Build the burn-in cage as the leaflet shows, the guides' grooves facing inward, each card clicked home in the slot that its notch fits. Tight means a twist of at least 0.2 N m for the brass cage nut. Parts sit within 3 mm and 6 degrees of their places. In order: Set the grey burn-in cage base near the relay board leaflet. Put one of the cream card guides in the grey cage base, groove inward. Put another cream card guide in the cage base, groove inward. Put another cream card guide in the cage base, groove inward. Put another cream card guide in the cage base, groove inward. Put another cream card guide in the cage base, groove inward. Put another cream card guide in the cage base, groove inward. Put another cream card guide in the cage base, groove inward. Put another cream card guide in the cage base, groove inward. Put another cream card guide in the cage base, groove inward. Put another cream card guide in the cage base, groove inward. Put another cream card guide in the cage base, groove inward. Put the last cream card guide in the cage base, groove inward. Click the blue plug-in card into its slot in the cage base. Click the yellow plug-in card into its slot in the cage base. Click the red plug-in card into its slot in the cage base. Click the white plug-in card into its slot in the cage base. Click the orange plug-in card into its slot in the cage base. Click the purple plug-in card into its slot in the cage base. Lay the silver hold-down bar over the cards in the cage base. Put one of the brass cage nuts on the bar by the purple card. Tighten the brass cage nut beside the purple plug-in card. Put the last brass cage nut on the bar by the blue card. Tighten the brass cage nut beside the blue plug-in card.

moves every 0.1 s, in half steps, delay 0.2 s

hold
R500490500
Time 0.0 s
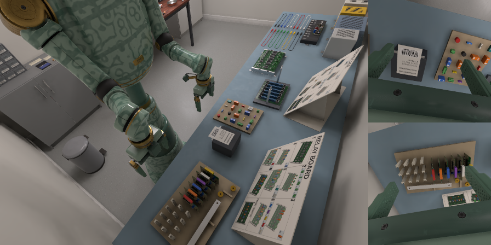C550 R451638323499600500557500582110e412602380 L500664412500600499557501582110e457609471

R500476500
R500474500
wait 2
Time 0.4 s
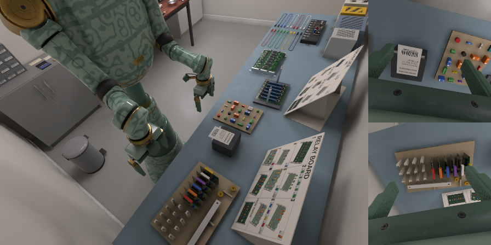C550 R452634323499600500557500582110e412602379 L500664412500600499557501582110e457609471

hold
Le508500506
L500498500e520500516
Le527500518
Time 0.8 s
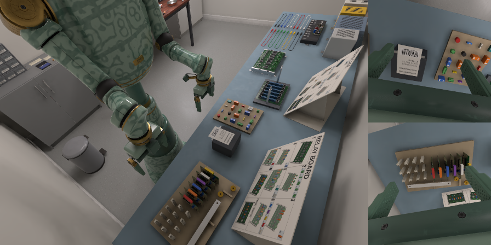C550 R452634323499600500557500582110e412601379 L500664412500600499557500582110e457609471

hold
hold
R498498500
hold
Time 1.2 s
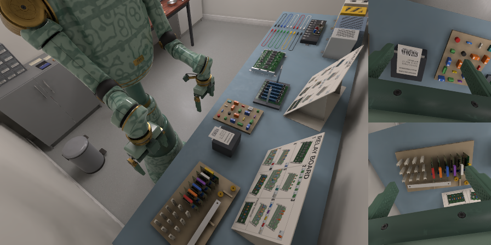C550 R452634323499600500557500582110e412602379 L500664412500600499557500582110e461609474

hold
hold
B500500502
B501500507
B502500514
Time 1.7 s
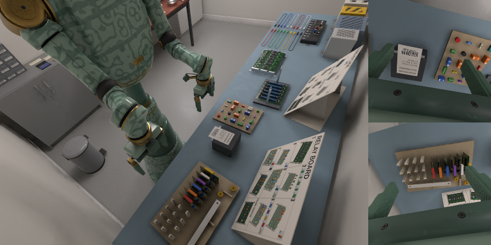C550 R452634323499600500557500583110e412602379 L500663413500600499557501582110e461609474

B503500522
L500500502 B504500529
B505500535
B506499541
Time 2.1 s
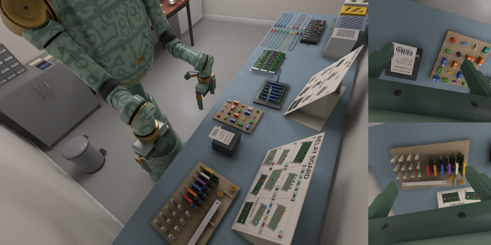C550 R460634326499600500552500586110e417602379 L503663418500600499552501586110e460609476

B506499547
B507500553
B508500558
B509500564
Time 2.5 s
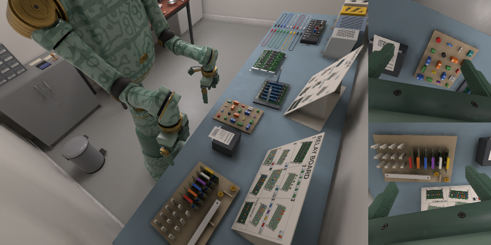C550 R478634333499600500539500592110e429602380 L508663430500600499540500592110e458609482

B509500568
B510500572
B511500576
B511500579
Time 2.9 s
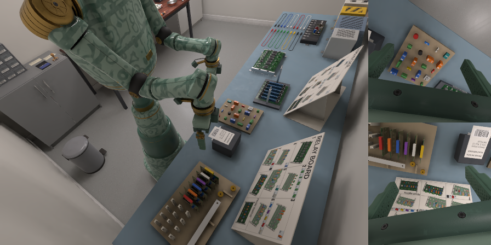C550 R503634348499600500520500598110e445602384 L513664449500600499521501598110e453609490

B511500582
B511500583
B512500585
B512500585
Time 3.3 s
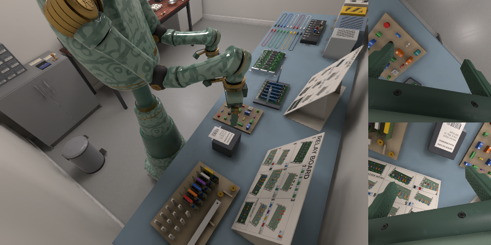C550 R531634376499600500493500600110e463602394 L513664476500600499493501600110e445609499

B512500586
B511500586
B511500585
B511500583
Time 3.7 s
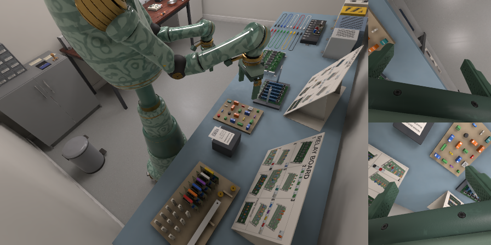C550 R548634404499600499471500596110e479602408 L508664498500600499471501596110e435609505

B511500581
B511500578
B511499575
B510499572
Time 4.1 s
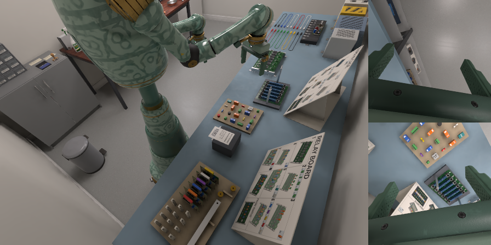C550 R558634442499600499446500584110e490602425 L495664521500600500446501584110e424609509

B509500568
B508500563
R498498500 B508500558
B507500553
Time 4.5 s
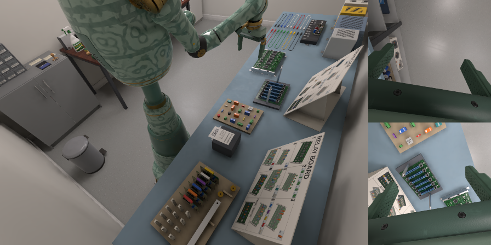C550 R560634470500600499431500572110e497602441 L482664535501600500431501572110e415609509

B507500547
B506500541
B505500534
B503499528
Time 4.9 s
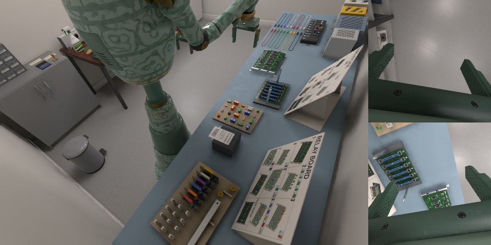C550 R558634488500600499422500563110e499602453 L472664543501600500423501563110e408609509

B503499521
B502500514
B501500507
hold
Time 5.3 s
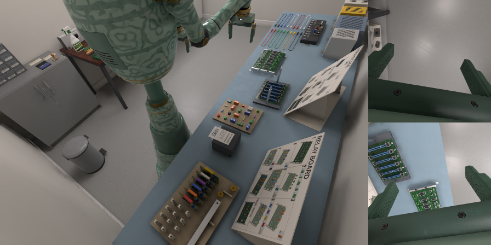C550 R556634498500600499418500558110e499602459 L467664547501600500418501558110e405609508

hold
hold
R500502500 L500502500
R500508500e500508500 L500508500e500508500
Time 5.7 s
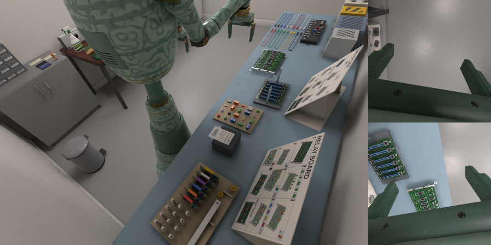C550 R556634498500600499418500558110e499602459 L467664547501600500418501558110e405609508

R500516500e500518500 L500516500e500518500
R500524498e500526500 L500524498e500528498
R500530498e500532500 L500530500e500534500
R498538500e500540500 L500538500e500540500
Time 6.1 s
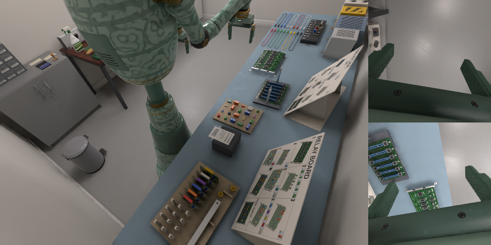C550 R556638498500600499418500558110e499605459 L467667547501600500418501558110e405612508

R498546500e500544500 L498544500e500544500
R500552500e498544500 L498552500e499544502
R500550500e498544500 L500550500e499542502
R500546500e500544500 L500546500e500542502
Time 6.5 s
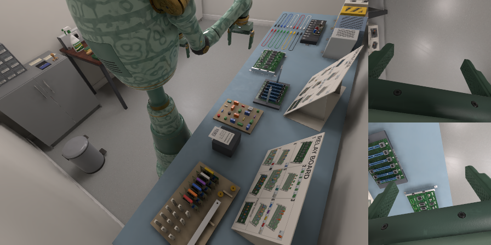C550 R556649498500600499418500557110e499614459 L467678547501600500418501558110e405621508

R500542500e500544500 L500542498e500544500
R500540500e500544500 L500542498e500544500
R500540500e500544500 L500542498e500544500
R500544498e500544500 L500542500e500544500
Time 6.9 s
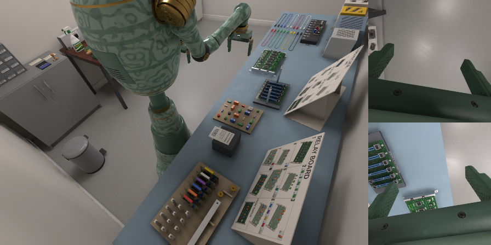C550 R556658498500600499418500557110e499623459 L467688547501600500418501558110e405630508

R500542498e500544500 L500540500e500544500
R498542500e500544500 L500542500e500544500
R500540500e500542502 L500540500e500544500
R500542500e500544502 L498542499e500544500
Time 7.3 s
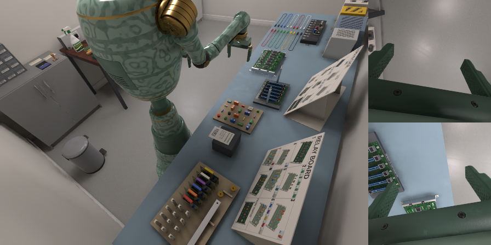C550 R556667498500600499418500558110e499633459 L467696547501600500418501558110e405639509

R500540500e502544501 L498542499e500544500
R500540500e502544500 L500540500e502544500
R500542498e500544500 L500542500e502544500
R498542499e500544502 L500540500e500544500
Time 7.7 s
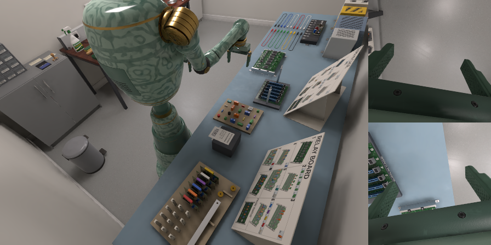C550 R556676498500600499418500558110e499642459 L467705547501600500418501558110e405649508

R498542500e500544502 L498542500e500544502
R500540500e502544501 L500540500e500544500
R500540500e502544501 L500542498e500544500
R500540500e502544501 L500540498e500544500
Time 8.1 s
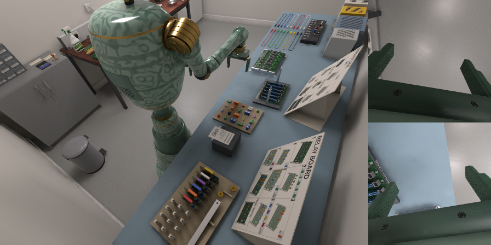C550 R556686498500600499418500557110e499652459 L467715547501600500418501558110e405658508

R500540498e502544501 L500540500e500544500
R500542498e502544501 L500542500e500544502
R500542500e502544501 L500542500e500544500
R500542500e499544504 L500540500e500544500
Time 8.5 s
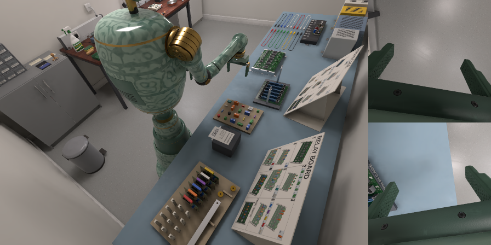C550 R556694498500600499418500558110e499662459 L467723547501600500418501558110e405668508

R500540500e496542509 L500540498e502544500
R500538500e491540514 L498538499e502544500
R500538500e490538517 L500538500e500544500
R500538498e491540514 L500540500e500544502
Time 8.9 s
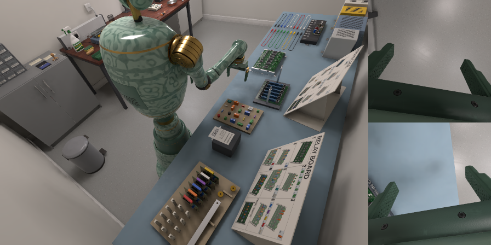C550 R556702498500600499418500557110e498671461 L467732547501600500418501558110e405677508

R498536499e495542512 L500538500e502544500
R498530500e497540513 L500530500e503544497
R500522500e497532513 L500520500e503536497
R500512500e498518509 L498512500e502522500
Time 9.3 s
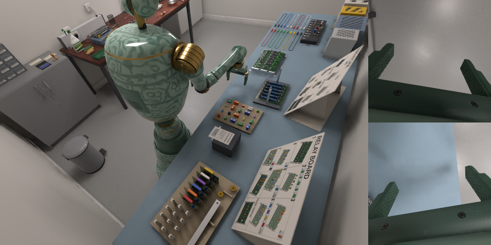C550 R556710498500600499418500557110e497679464 L467739547501600500418501558110e405687508

hold
L500500498
hold
hold
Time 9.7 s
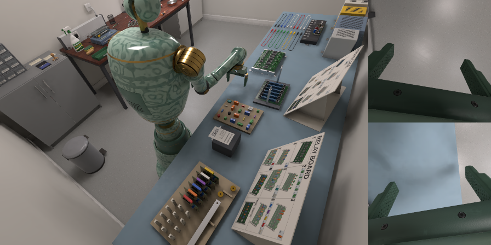C550 R556711498500600499418500557110e497682465 L467741547501600500418501558110e405689508

hold
R505484497500512500460
R507478494500516500460
R503488497500508500460
R500498500500502500475
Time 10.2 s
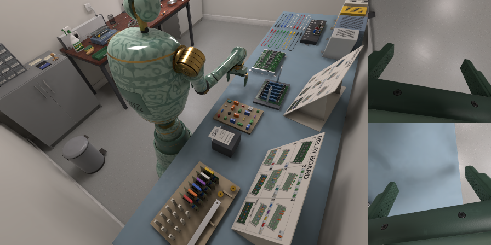C550 R556709497500600499422500563074e497680467 L467741547501600500418501558110e405689508

hold
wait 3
R500502498 L500498500
Re508498482 L500488500e500488500
Re513490470 L500478500e498476500
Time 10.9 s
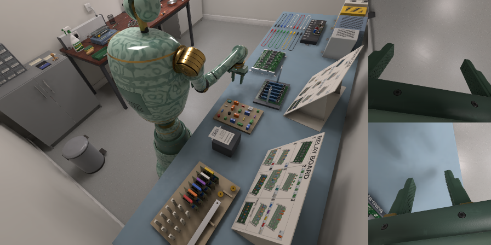C550 R557709497500600499423500563049e497680467 L467741547501600500418501558110e405689508

Re511482469 L500472498e498468500
R500500498e503478479 L500472498e498470500
R500498500e499478488 L500476500e500474500
Re499484494 L498486500e500482500
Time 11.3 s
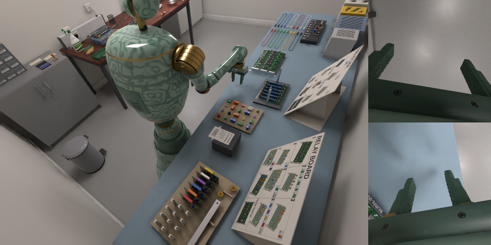C550 R557709497500600499423500563049e498677462 L467735547501600500418501558110e405684508

hold
hold
hold
hold
